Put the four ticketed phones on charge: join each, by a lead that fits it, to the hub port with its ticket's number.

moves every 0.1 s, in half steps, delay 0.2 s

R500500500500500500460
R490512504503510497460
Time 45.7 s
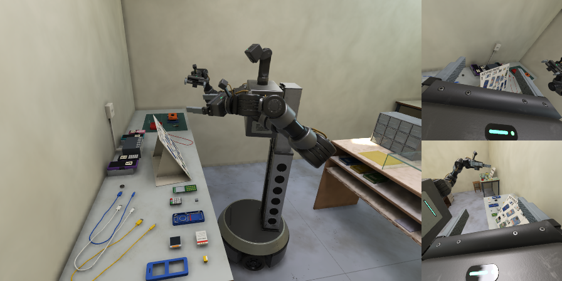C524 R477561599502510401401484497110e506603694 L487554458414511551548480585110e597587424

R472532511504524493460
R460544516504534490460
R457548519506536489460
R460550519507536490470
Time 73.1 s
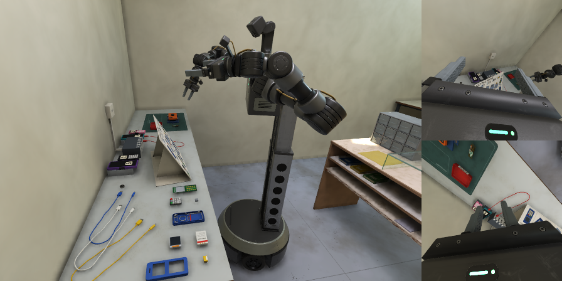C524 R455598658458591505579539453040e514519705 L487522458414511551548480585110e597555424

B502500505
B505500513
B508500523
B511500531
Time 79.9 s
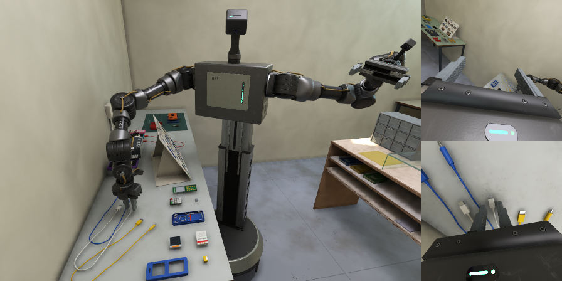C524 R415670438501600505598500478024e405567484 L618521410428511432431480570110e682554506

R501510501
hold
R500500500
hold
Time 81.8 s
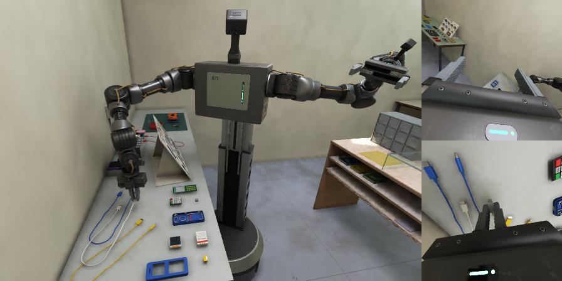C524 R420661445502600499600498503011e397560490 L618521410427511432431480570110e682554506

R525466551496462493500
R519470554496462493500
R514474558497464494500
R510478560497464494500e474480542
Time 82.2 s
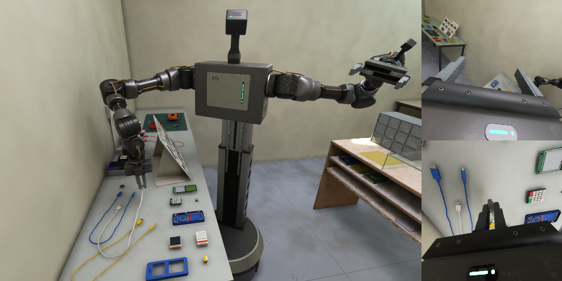C524 R426653455508600496595494530011e389555500 L618522410427511432431480570110e682554506

R506482561499462496500
R500486564500462494500
R495490566501462496500
R490494568501462499500
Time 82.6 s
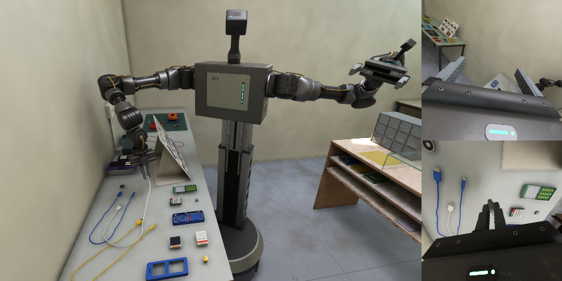C524 R428648468512599497583491555011e383551509 L618521410427511432431480570110e682555506

R487498568500464500500
R483502569500464500500
R479504570500462503500
R476508570499462504500e486496549
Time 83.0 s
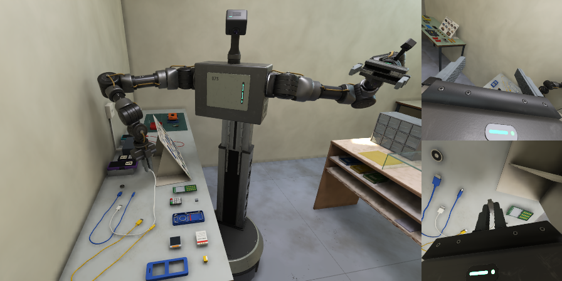C524 R426647483514599501564490576011e379550519 L618522410427511432431480570110e682554506

R473510570500462506500
R470514570500462506500
R469518569500464506500
R468520567498464507500
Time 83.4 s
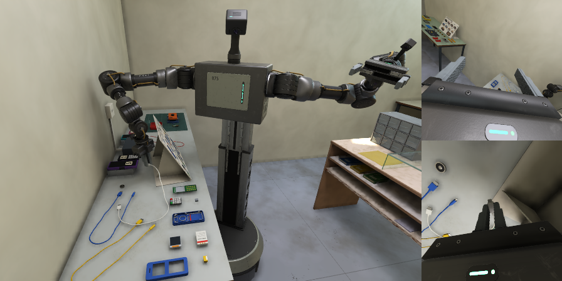C524 R420649498510599504541493591011e376549530 L618521410427511432431480570110e682554506

R466520566497464508500
R466524563497464508500
R466526560496464510500
R465530556496464510500
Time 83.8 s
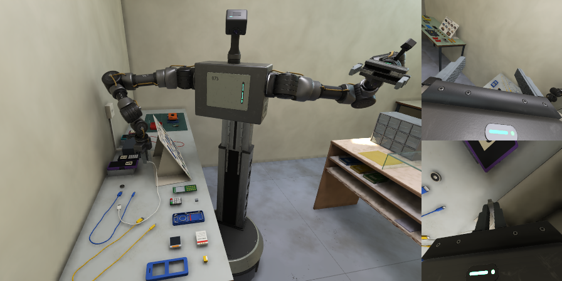C524 R413653512504600504515495599011e374551544 L618521410427511432431480570110e682554506

R465534550496464510500
R471536536496470507500
R481532521497478506500
R490520510
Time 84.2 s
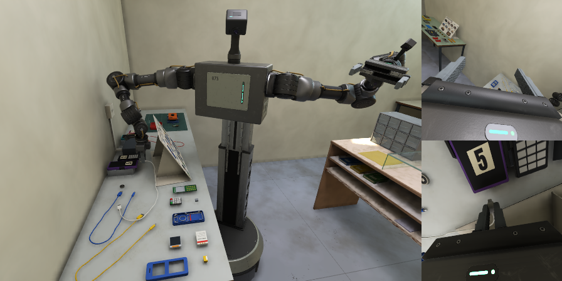C524 R406660523496600501489498599011e374554558 L618521410427511432431480570110e682554506

R497506503500496500500
hold
hold
hold
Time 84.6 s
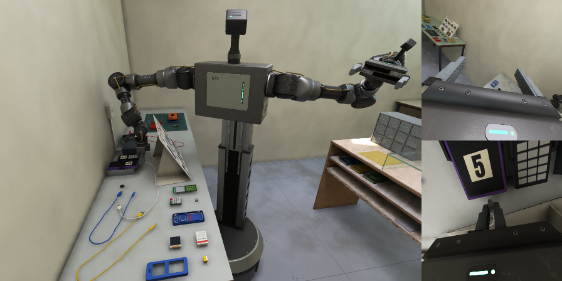C524 R404664525495600500482499598011e374555561 L618522410428511432431480570110e682554506

hold
hold
R500500497
R499500493499498499500
R494500494
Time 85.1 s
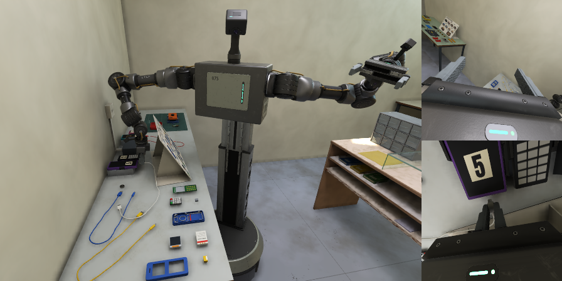C524 R404663525495600500482499598011e374555561 L618521410428511432431480570110e682554506

R490500498
R490500498
R489500497
R489500497
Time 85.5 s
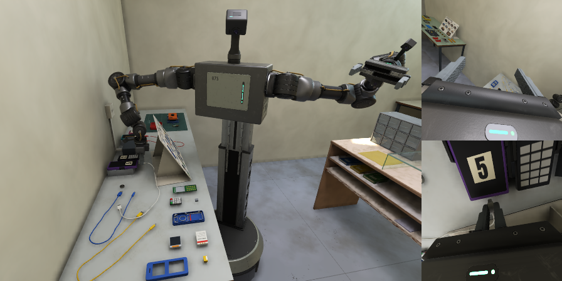C524 R403664524495600499481500598011e374555562 L618522410428511432431480570110e682554506

R487498498
R483498497
R482498495
R477498494499502504500
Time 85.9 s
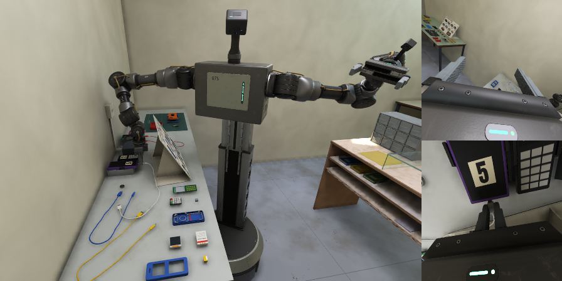C524 R402664524497600500481500598011e374555563 L619522410428511432431480570110e682554506

R477500494
hold
hold
hold
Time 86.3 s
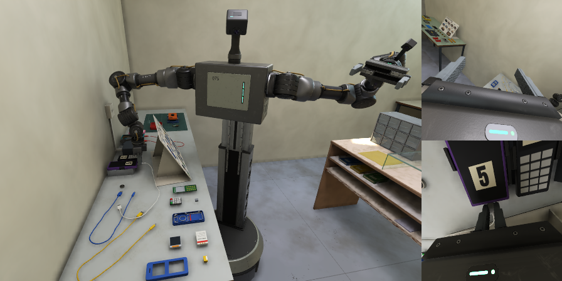C524 R400664524498600500481500598011e374554563 L619522410427510432431480570110e682554506

hold
R489498497
R496498499
R501498499
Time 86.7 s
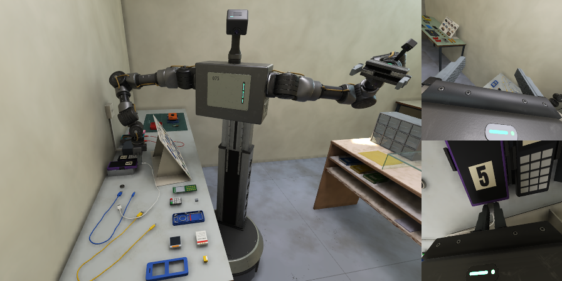C524 R400664524497600500481500598011e374554563 L619522410427510432431480570110e682554506

R504498499
hold
hold
hold
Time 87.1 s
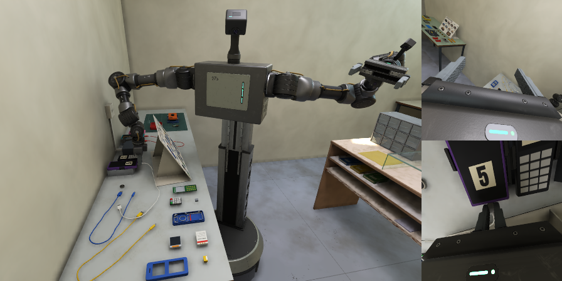C524 R400664524495600499482500598011e374555563 L618521410428511432431480570110e682554506

R501498499499500499510
R501498499499500499509
hold
hold
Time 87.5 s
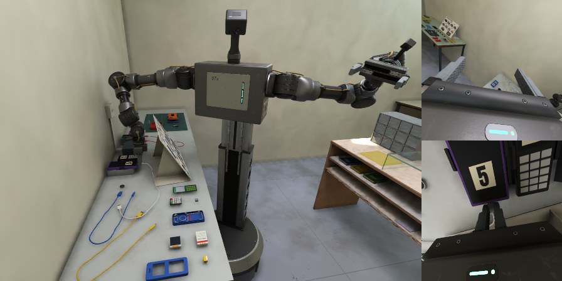C524 R400664524495600499482500598012e374555563 L618521410428511432431480570110e682554506

hold
hold
hold
hold
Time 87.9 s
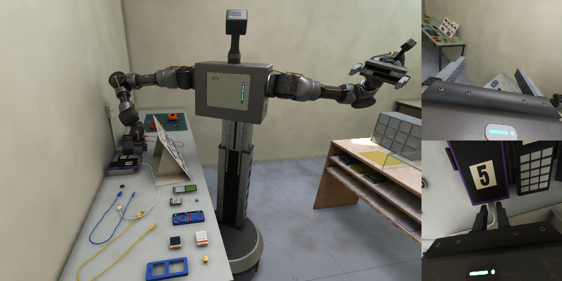C524 R401664524495600499482501598020e374555563 L618522410428511432431480570110e682554506

R507476490500508500500
R516454479499520499520
R523454461496528496500
R528470443494532497500
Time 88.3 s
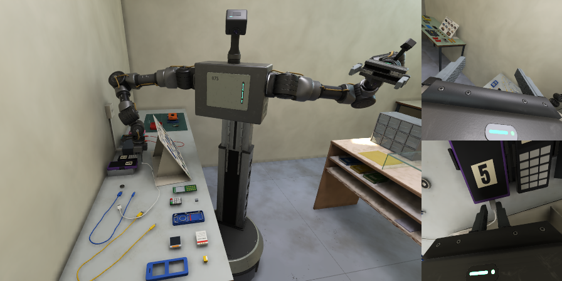C524 R402659522496600498488501599020e374553563 L618521410428511432431480570110e682554506

R527486427496536499500
R524496418497536497500
R519502410497536497500
R513506407499536499500
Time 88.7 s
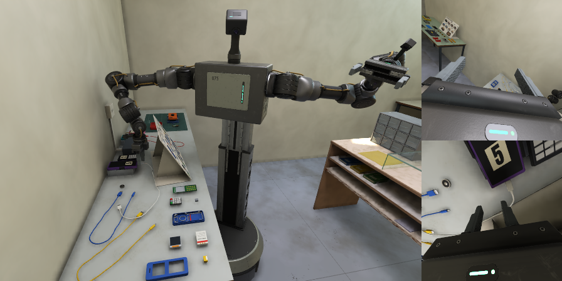C524 R407655510497600496511505599040e373553553 L618521410428511432431480570110e682554506

R509508403499536501500
R506508397499536501500e520504400
R502508395499536501500
R496508395497534503500
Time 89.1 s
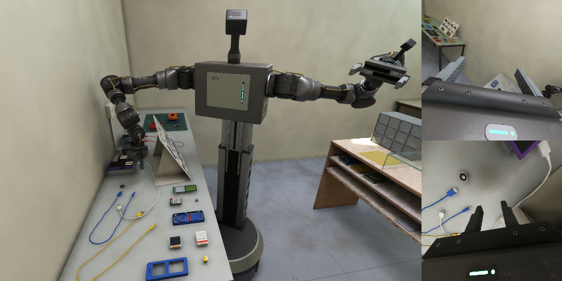C524 R410656489496600496536506593040e375556533 L618521410428511432431480570110e682554506

R492506397497534503500
R488504398496536501500
R485502404497536500500
R482502409500536500500e537502434
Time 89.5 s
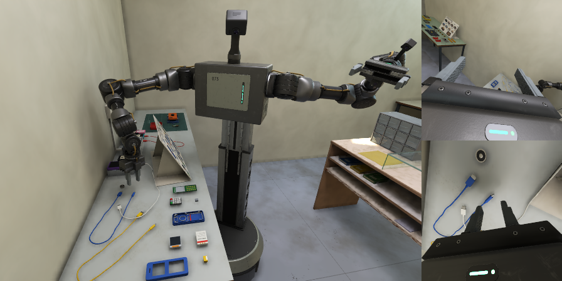C524 R409658467494600495559507580040e382557514 L618522410428511432431480570110e682555506

R480500416501534496500e536500440
R479502426502534493500
R477512442503532492500
R480520459504530490500
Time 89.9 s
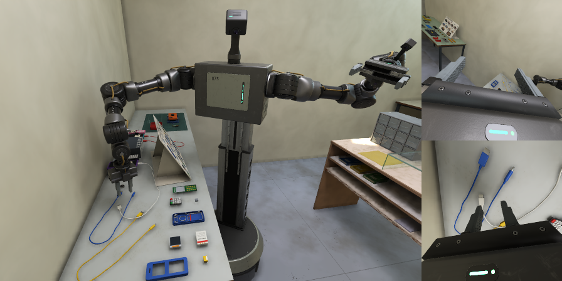C524 R405658448495600498578505562040e390558500 L618522410428511432431480570110e682554506

R488516479502518493500
hold
hold
hold
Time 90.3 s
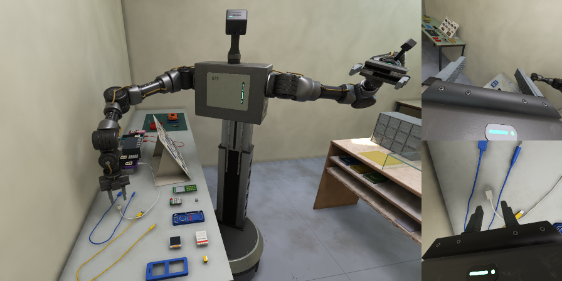C524 R402661440501600500588499547040e396562493 L618522410428511432431480570110e682554506

hold
R494520503500500500483
R491540508501500501500
R490546513
